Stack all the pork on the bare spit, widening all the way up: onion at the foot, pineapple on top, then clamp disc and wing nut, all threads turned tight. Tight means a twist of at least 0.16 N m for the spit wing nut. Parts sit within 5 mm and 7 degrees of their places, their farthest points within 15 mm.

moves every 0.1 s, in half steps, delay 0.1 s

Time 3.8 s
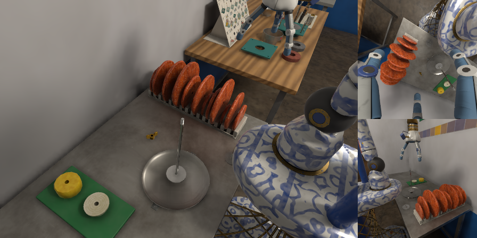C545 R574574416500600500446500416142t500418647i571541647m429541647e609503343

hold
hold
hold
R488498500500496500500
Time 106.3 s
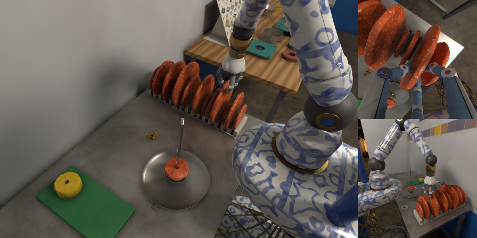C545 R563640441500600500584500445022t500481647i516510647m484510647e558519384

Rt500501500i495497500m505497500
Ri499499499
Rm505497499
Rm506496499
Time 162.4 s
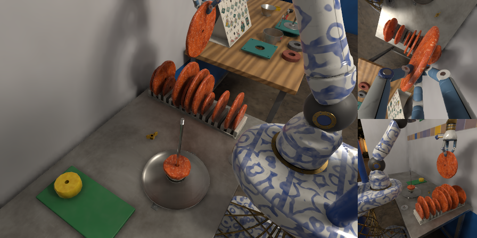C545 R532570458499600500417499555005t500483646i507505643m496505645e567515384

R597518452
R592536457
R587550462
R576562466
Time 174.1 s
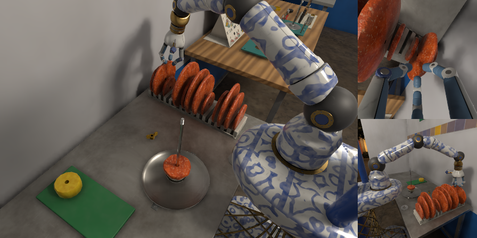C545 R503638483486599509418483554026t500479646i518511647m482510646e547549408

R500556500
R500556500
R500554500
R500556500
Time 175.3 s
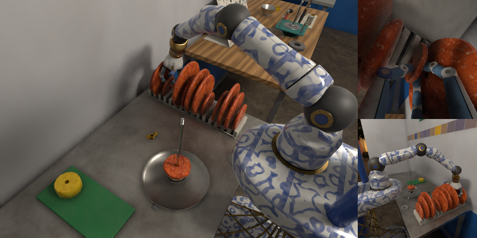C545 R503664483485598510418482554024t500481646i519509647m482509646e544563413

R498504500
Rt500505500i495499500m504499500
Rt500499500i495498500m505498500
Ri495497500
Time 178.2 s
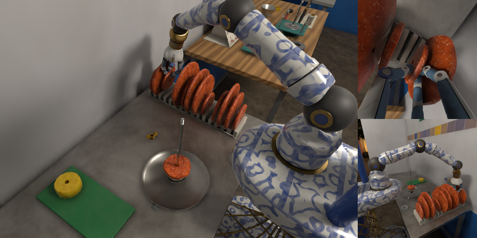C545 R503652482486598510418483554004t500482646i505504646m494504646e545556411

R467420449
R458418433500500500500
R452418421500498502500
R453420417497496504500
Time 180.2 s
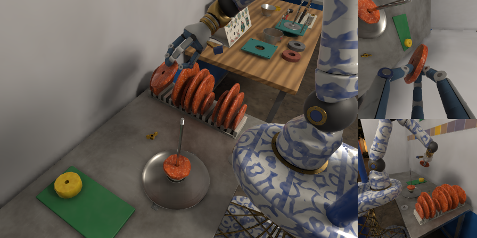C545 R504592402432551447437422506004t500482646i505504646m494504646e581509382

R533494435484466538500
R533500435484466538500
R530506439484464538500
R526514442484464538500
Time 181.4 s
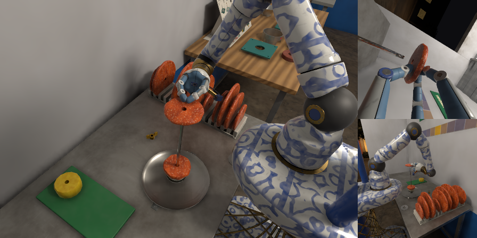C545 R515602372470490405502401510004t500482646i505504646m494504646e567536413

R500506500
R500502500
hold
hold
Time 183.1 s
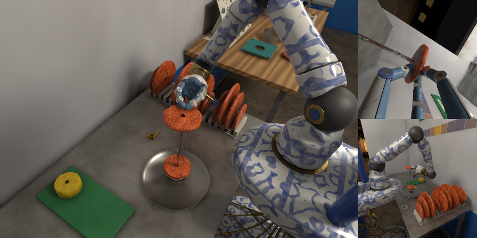C545 R514608372472494404502400506004t500482646i505504646m494504646e566541416

R500502498522500494500
R500504500524500494500
R498504500522500494500
R498504498522500494500
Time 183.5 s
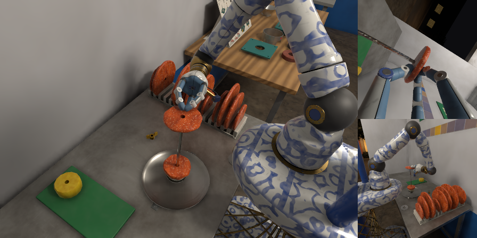C545 R514608372472509404498400491005t500482646i504505646m494504646e567534412

R500504500519500496500m523486482
R500504500513500496500
R500504500507500497500
hold
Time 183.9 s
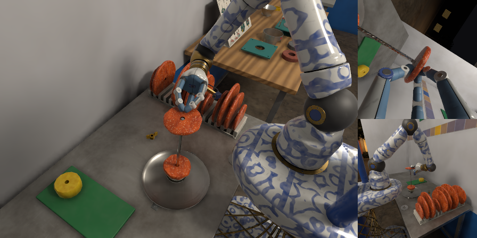C545 R514609372472519406495402482005t500482646i504505646m494504646e568529407

hold
Rt500516492i483488487m518489487
Rt500505498i494496496m506496496
Rt500499500i501500500m499500500
Rt500499500i501501500m499501500
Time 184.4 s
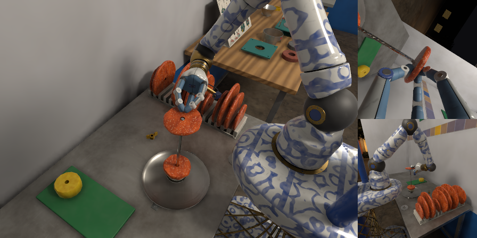C545 R514609372472520406495402481005t500482647i504505646m494504646e568529407

Rt500499500i501501500m499501500
Rt500498500i502501500m499500500
Rt500494500i507503500m494503500
Rt500489499i518508499m487507500
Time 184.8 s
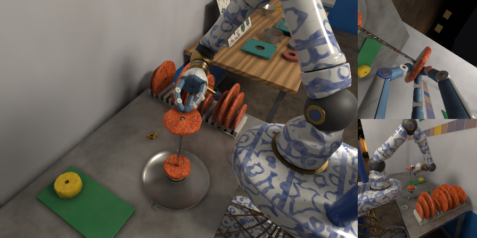C545 R514609372472520406494402480011t500479647i506507646m491506646e568529407

Rt500485499i524510499m481510500
Rt500483499i522510500m480511500
Rt500482500i518509501m481510500
Rt500483500i515508501m483509500
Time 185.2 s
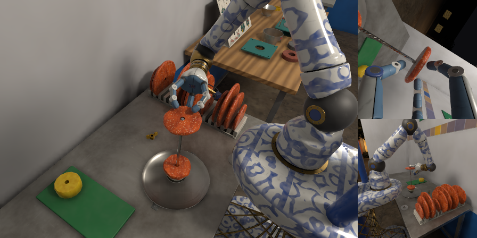C545 R514609372472520406494402480053t500461646i529517646m473516646e568529407

Rt500490500
Rt500497500
Rt500502500
Rt500503500i501501500
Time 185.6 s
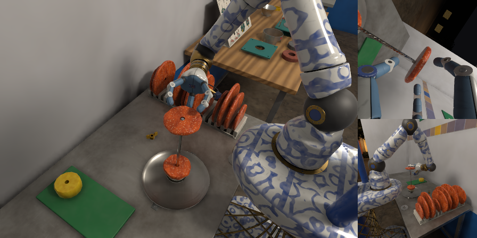C545 R514609372472520406494402480080t500450646i541523646m459523646e568529407

R500500502502500498500
R500500502507500497500
R500500500511500496500
R502498500517500497500
R502498500519500496500
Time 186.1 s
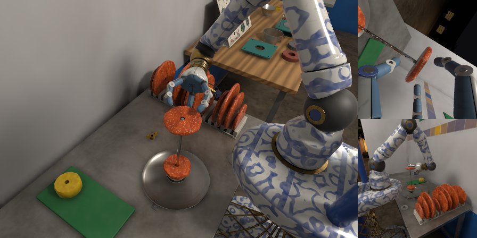C545 R514610372473525407493403476080t500452646i541524646m459524646e568527405

R500498500522500494500
R500498502524500492500
R500496500526500493500
R500496498526500493500
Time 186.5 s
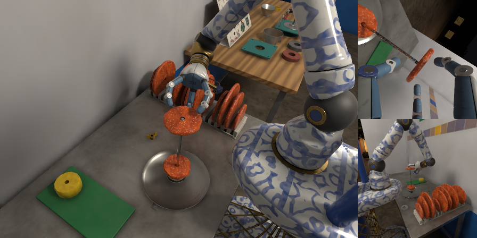C545 R514610372474540412489408462080t500452646i541524646m459524646e570521398

R498498498526500493500
R498498498528500491500
R501496496528500491500
R499496496530500492500
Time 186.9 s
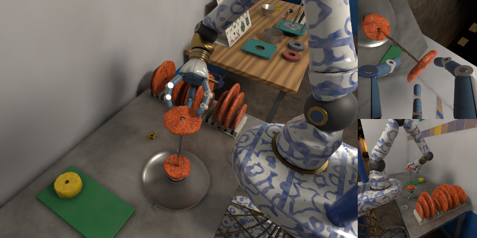C545 R514610372477557421484418445080t500452646i541524646m459524646e573514389

R499496496530500492500
R499496494528500491500
R499494494528500493500
R497494493526500493500
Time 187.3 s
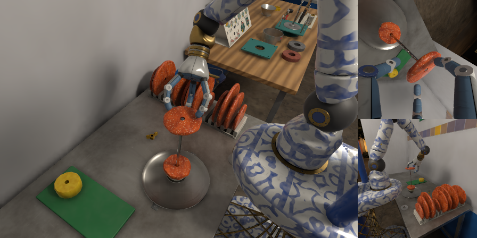C545 R514609372481574435479432429080t500452646i541524646m459524646e576509379

R496494489526500493500
R496494487524500492500
R498494487522500494500
R498494489520500494500
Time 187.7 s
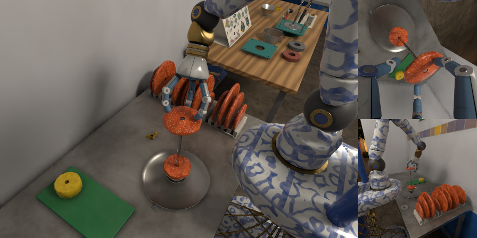C545 R514609370485585450476448418080t500452646i541524646m459524646e579506370

R498494491517500495500
R498496491515500495500
R499502496
R498506500504500499500
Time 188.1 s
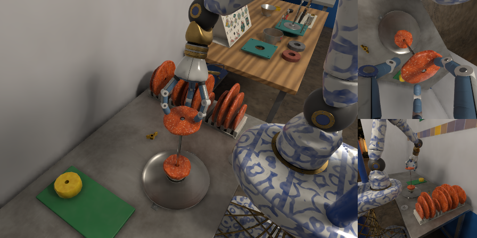C545 R513608369488591461474459412080t500452646i541524646m459524646e582505366

R501512504
R501516504
R502522502
R502526502
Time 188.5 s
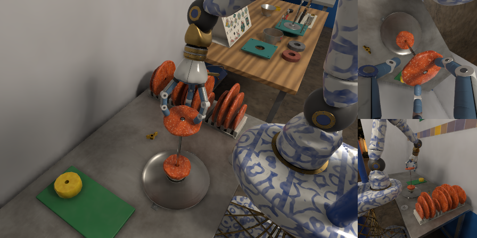C545 R513610369489592463474461412081t500452646i542526646m458525646e581505366

R502522502i500497501
R502516502i500496501m500497501
R500512502i500494501m501496501
Ri500494500m501495501
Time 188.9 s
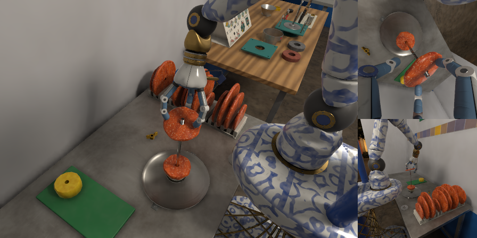C545 R514613369489592462474461412082t500452646i541527647m458527646e579506367

Ri500493500m501494500
Rm500494500
Ri500493500m500494500
Rm500494500
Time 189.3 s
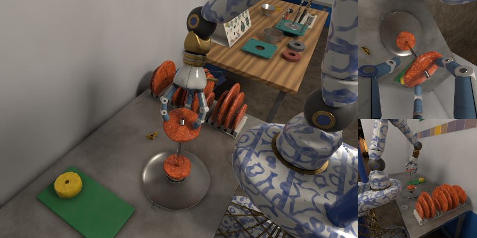C545 R513614369489592462474461412081t500452646i542526647m459526647e579506368

R502510502i499493500m500494500
R502520502
R500542500500500500500
R500564500
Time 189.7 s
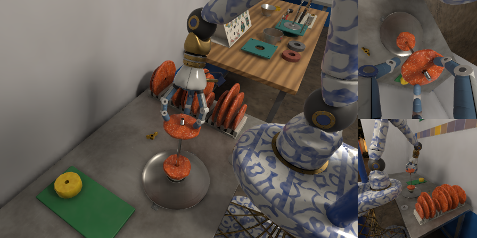C545 R514615369489592462474461412079t500452646i542522647m458523647e578506368

R500578500i499497499
R500582500
R500586498i499498500m501497500
R498588498i498498500m501498500
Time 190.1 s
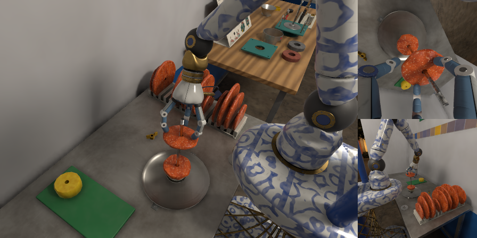C545 R514629369489592462474460412079t500452646i542522646m458523647e570510375

R498588498
R500588498i498498500
R500586500
R500582500i498498501m501498500e451552539
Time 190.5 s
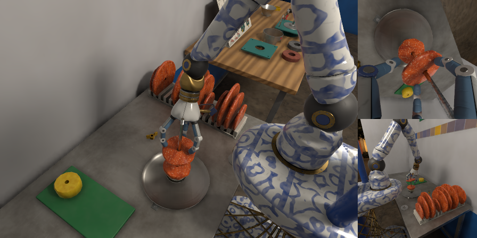C545 R513646369489592462474460412080t500452646i542524646m458523646e560518385

R500572498e459548533
R500562498i497497501e468542528
R500548500e475534522
R500536500i498495501e481526515
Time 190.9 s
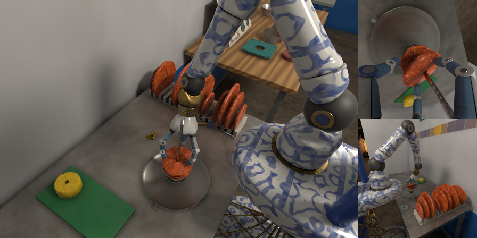C545 R513659369489592462474460412081t500452646i542526647m459524646e552528392

R500526500m501497501e486518509
R500518500e491512506
Re493508505
hold
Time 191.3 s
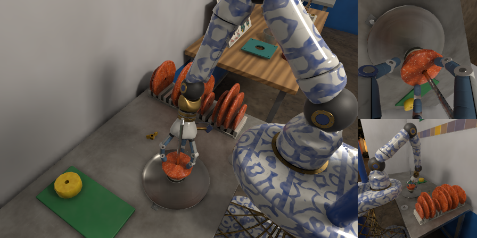C545 R513663369489592462474460412080t500452646i541524647m459524646e550531395

Ri498495500
hold
hold
R500508500m501496501
R500500502
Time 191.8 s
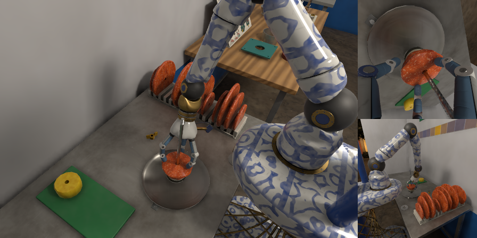C545 R513663369489592461474460412080t500452646i542524647m459525647e551531395

R504486513i498495500
R507470528t500501501i497496500m501496500
R515454548502502500500t500507500i495498499m505498499
R521446567500504500500t500512500i491497500m510496499e543462488
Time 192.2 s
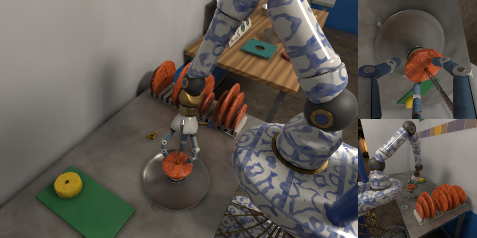C545 R514659373489592463474461412076t500452647i539520647m460521647e553528394

R525446578500514498500t500512500i488496500m512495500e547464489
R527448583501524496500t500512500i489495500m511495500e547466491
R529452579501534494500t500512500i489495500m511494500
R530454573501542494500t500512500i489494500m511494500
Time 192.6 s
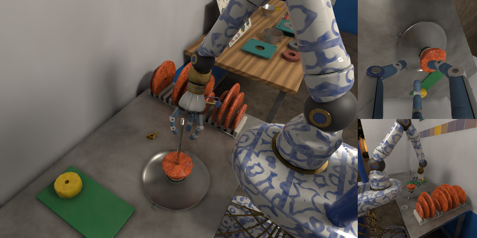C545 R520648389485592465462462416049t500467647i528516647m472516647e563520392

R531452571504546493500t500502499i497499499m503498499
R532448574504548493500t500511496i486492494m515492494
R532444574502548492500t500503500i497498500m503498500
R532444576502548492500t500507498i491495497m509495497
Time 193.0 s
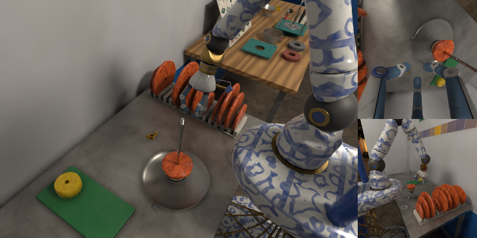C545 R526637404479594472434465433025t500478645i517510644m483510644e572514388

R530446575504548493500t500496502i505503503m496502503
R530448575504550493500t500499501i501500501m500500501
R531454571504552493500t500509497i489493495m511493495
R531456571502552492500t500501501i501501501m498501501
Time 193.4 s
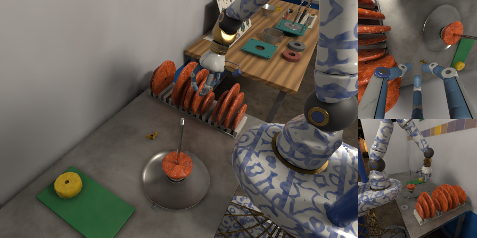C545 R533626420475595482413470460024t500478646i517510646m484509646e578510383

R530462567502552492500
R528468565504550493500
R526476564504550493500
R526484564504550493500
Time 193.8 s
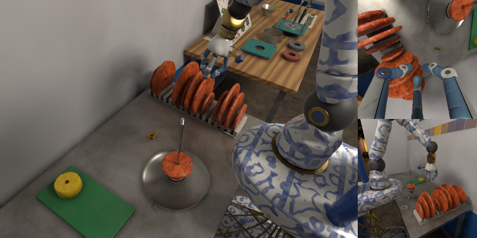C545 R539619434475597493403475495024t500479647i517510646m483510646e581508380

R527496560504552493500i501500500
R526506554504550493500
R523520547504550493500
R519530540504548493500
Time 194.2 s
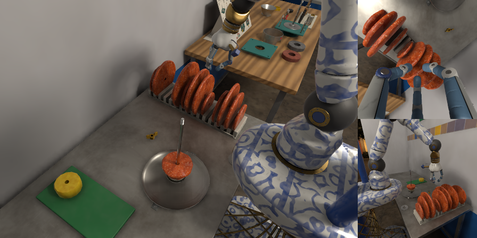C545 R545618447480598503407480530026t500479647i518510646m482510647e580509382

R515534527503538494500
R511532518503528496500
R506524509502518498500
R503514505
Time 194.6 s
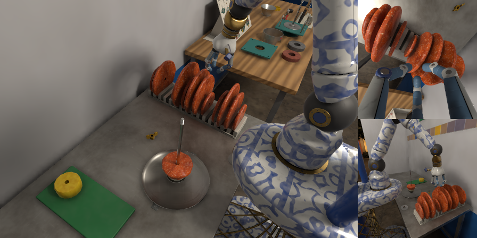C545 R548625452485598509417482552026t500479647i518510646m482510647e576512386

R502506502500502498500
R500502500
R498500500500500500500
hold
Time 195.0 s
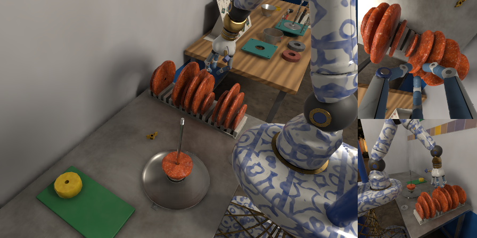C545 R548626453486599510418483554026t500479647i518510646m482510647e574513387

hold
R500504500
R500512498
R500524498
R500536498
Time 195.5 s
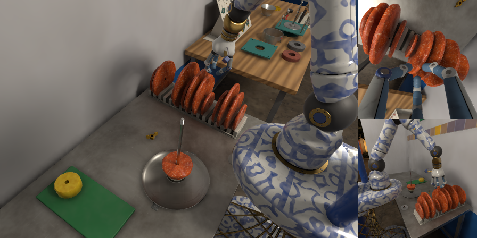C545 R548628453485598510418483554026t500479647i518510646m482510647e574513387

R500546498
R498552498
R500554498
R500554500
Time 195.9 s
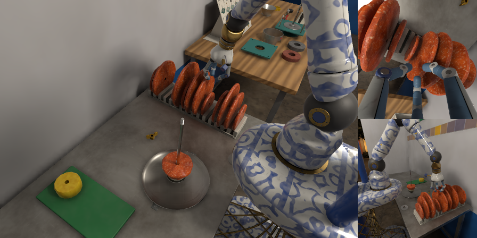C545 R548637452486598509418483554026t500479647i518510646m482510647e572516392

R500554500e486526530
R500554500e486528530
R500554500
R500552500
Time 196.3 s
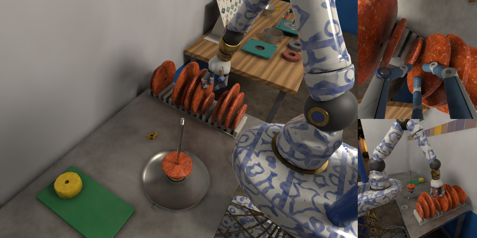C545 R548648452486599509418483554026t500479647i518510646m482510647e569522399

R498550500
R498546500
R500536500
R500526500i500502501
